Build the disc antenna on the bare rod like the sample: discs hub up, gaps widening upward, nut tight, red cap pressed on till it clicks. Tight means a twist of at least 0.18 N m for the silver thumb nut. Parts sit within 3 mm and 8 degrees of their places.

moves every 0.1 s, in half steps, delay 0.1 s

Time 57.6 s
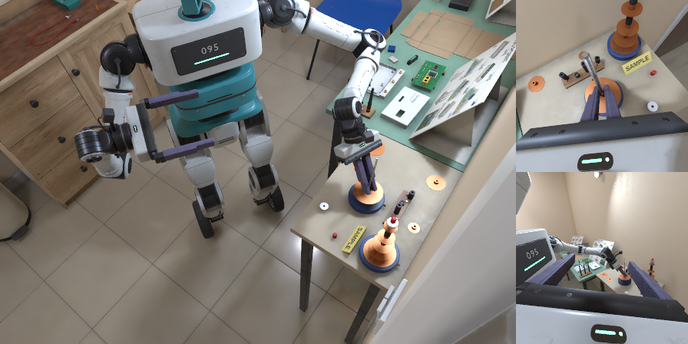C555 R459668410594507532530524408128e377728423 L568755404528583451413500450013e575702507

L500508500
hold
hold
hold
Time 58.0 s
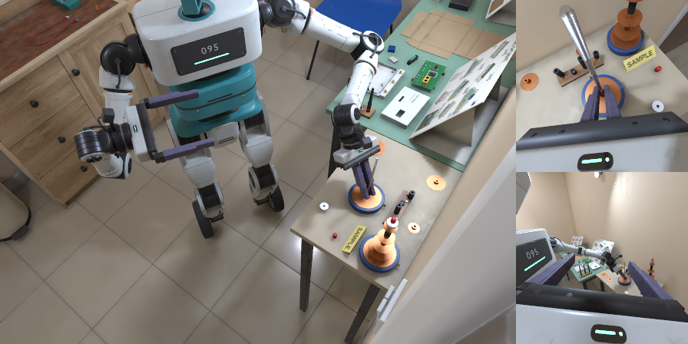C555 R459668410594507532530524408128e377728423 L568759404528583451413500450014e575703507

hold
hold
hold
L483482526
L473464552500502500503
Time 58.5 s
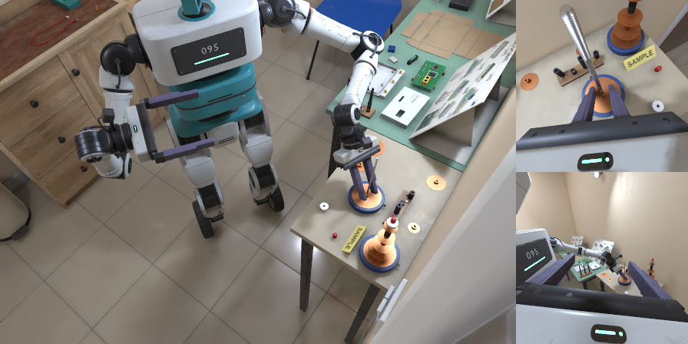C555 R459669410594507532530524408128e377728423 L567758404528583451413500450032e575703507

L488466561502512500500
L509480554504524501500
L523490530504532501500
L529492509504534501500
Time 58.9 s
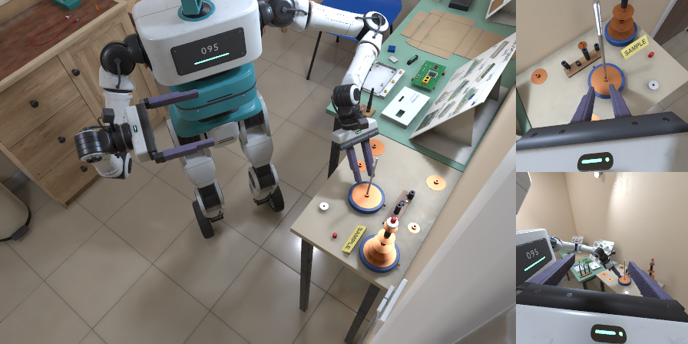C555 R459668410594507532530524408128e377728423 L566752416522583449408501461035e578694519

L533492497506534501500
L534492494506536501500
L532492493504536501500
L530492489504536501500
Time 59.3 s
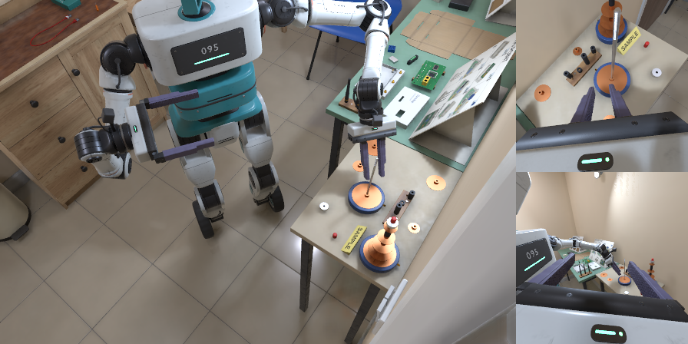C555 R459668410594507532530524408128e377728423 L573751416508585449401501487035e580686524

L537496476504536501500
L543500461504536501500
L545504449504536499500
L544506443504536499500
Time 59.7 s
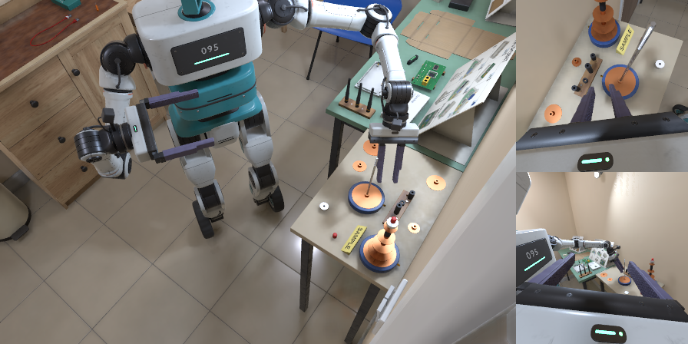C555 R459668410594507532530524408128e377728423 L583750408492587452401501517035e580690515

L543506438504536499500
L540506442502534498500
L524504466502520498500
L510502490
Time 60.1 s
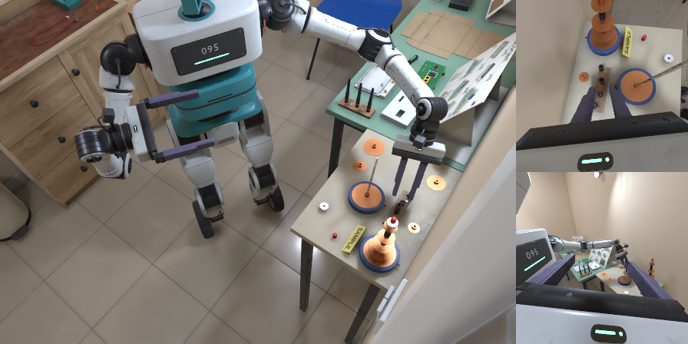C555 R459669410594507532530524408128e377728423 L590751396481588456408499538035e577694499

L504502501500500498500
hold
hold
hold
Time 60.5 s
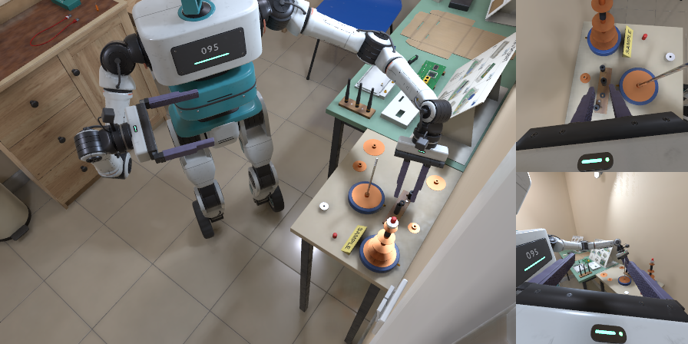C555 R459668410594507532530524408128e377728423 L591751396481588457408500539035e577694496

hold
L502500502
hold
hold
hold
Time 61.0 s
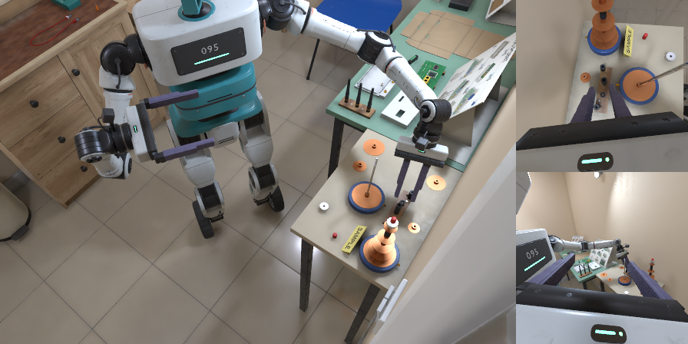C555 R459668410594507532530524408128e377728423 L591751396482588457408500539035e577694496

L500518500
L500538500
L500546500
L502542500
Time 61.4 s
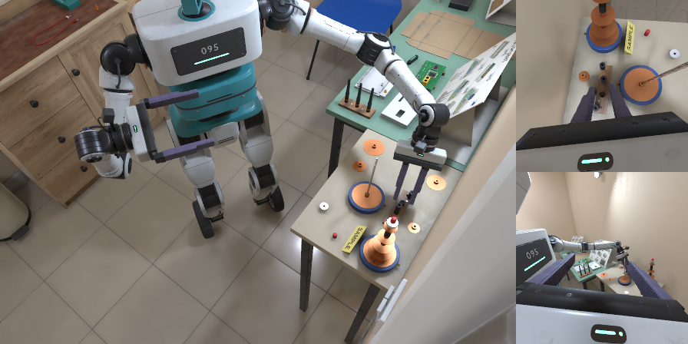C555 R459668410594507532530524408128e377728423 L591758396481588457408500539035e576696495

L502530500
L500518500
L500508500
hold
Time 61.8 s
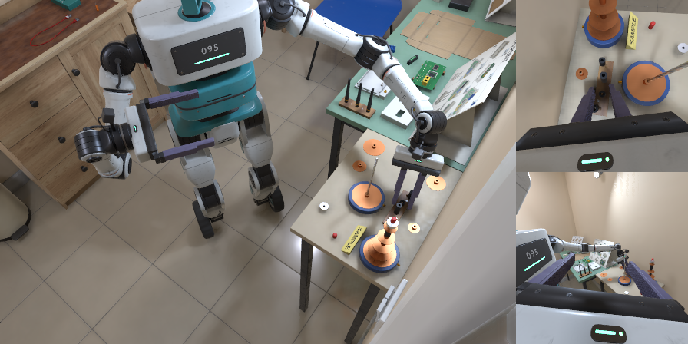C555 R459668410594507532530524408128e377728423 L591762396482588457408500539035e575698495

hold
L500498500500500500465
hold
hold
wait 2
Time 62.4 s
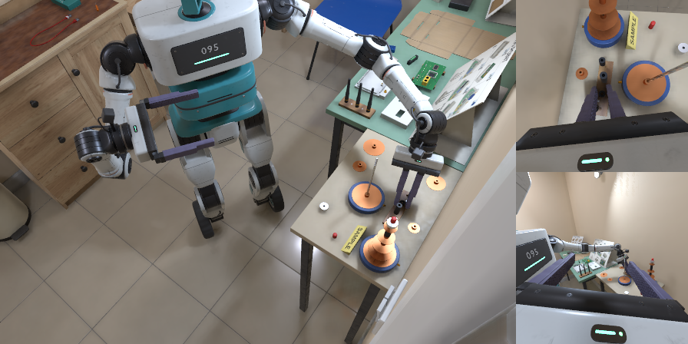C555 R459668410594507532530524408128e377728423 L591762396482588457408500539014e575698495

hold
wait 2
L500470500
L500440500
L498426500
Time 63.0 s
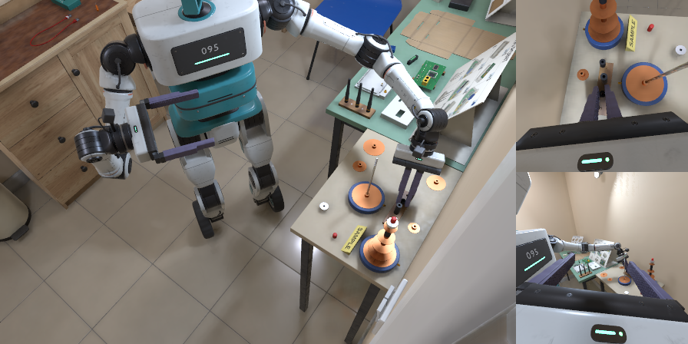C555 R459668410594507532530524408128e377728423 L591756396482588457408500539014e576696496

L498428502500498500500
L493428503500486500500
L489430506500472500500
L485430508500466500500
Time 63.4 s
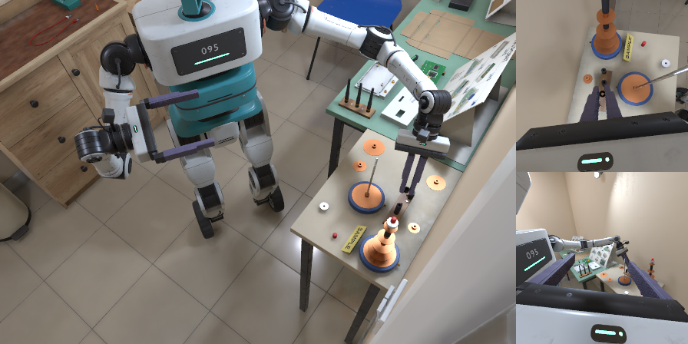C555 R459668410594507532530524408128e377728423 L590740397487588455404501529014e579690500

L479428507500464500500
L467424503500464502500
L458418497500464502500
L452416494502464500500
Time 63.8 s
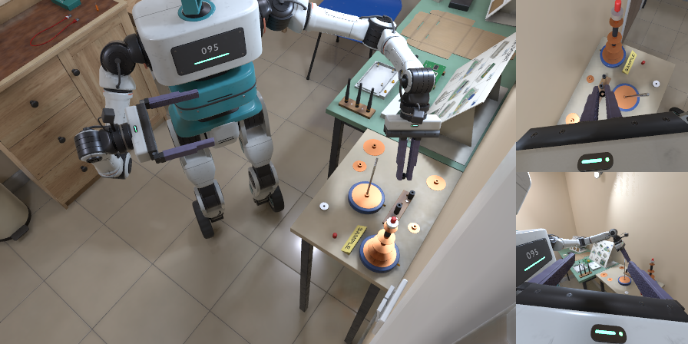C555 R459668410594507532530524408128e377728423 L584726398498588453400501505014e580687503

L450420496502466500500
L453436504500466500500
L455454515500464502500
L459474527500464502500
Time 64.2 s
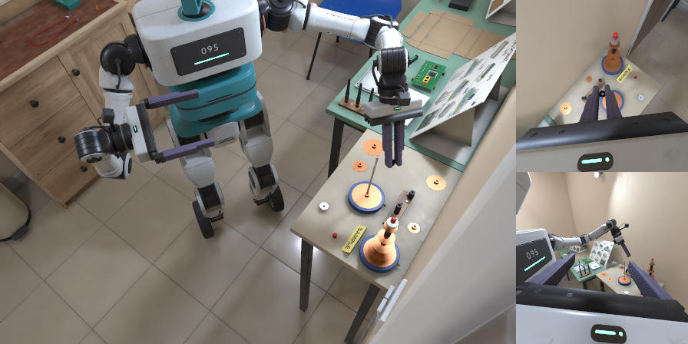C555 R459668410594507532530524408128e377728423 L574710398511588454402501479014e580683497

L462490532502466500500
L478506523502480500500
L493514507
L500514500
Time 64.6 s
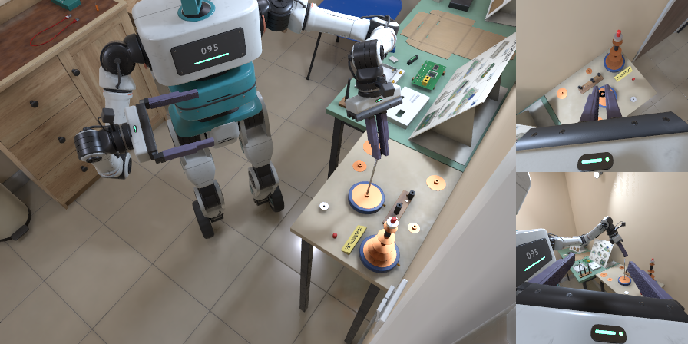C555 R459668410594507532530524408128e377728423 L567708404519588457408501460014e580682495

L500506500
L498502500500500500500
L500500500
hold
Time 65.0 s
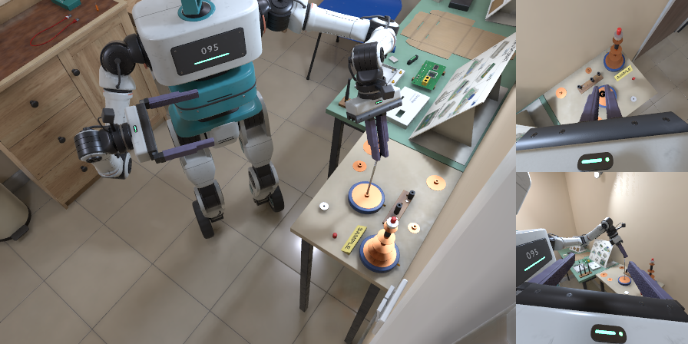C555 R459668410594507532530524408128e377728423 L567710404519588457408500460014e580683496

L500504500
L500510500
L500514500
L500514498
L500508500
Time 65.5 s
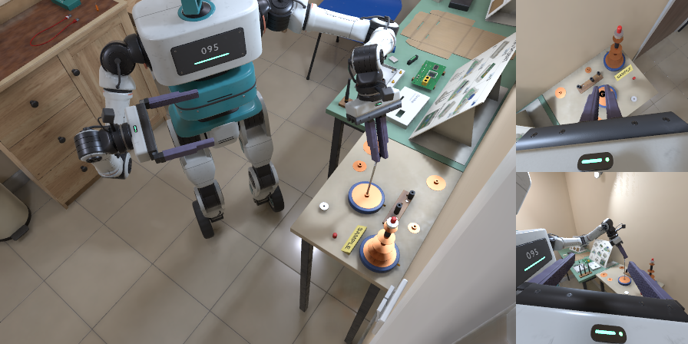C555 R459668410594507532530524408128e377728423 L567711404519588457408500460014e580683496

L500504500
L500500500
hold
L500506500
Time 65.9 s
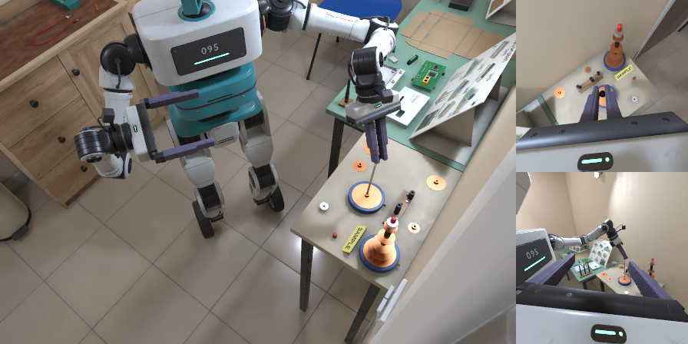C555 R459668410594507532530524408128e377728423 L567713404519588457408500460014e580684496

L500540500
L500578500
L500596500
L500598500
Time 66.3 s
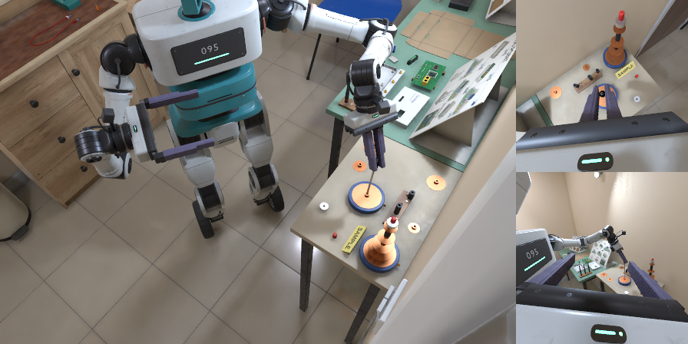C555 R459668410594507532530524408128e377728423 L567724403519588457408500460014e580686499

L500596500e497522520
L500596502e495520515
L502596502
L500590502
